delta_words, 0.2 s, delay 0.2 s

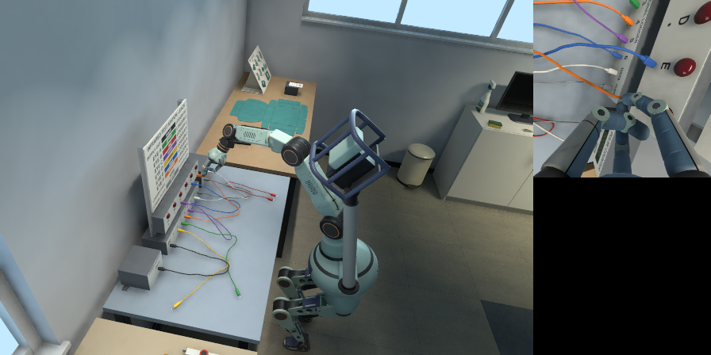R -195 1067 1373, -48 84 -25, -86 -40 31, 13, tips 0 27 106, 7 4 147, -8 4 147. Base. Camera 1236, 6 61 79, 100 -10 0

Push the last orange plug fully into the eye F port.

R left 7 down 5 near 1 close 1t500500502i499500500m500500500
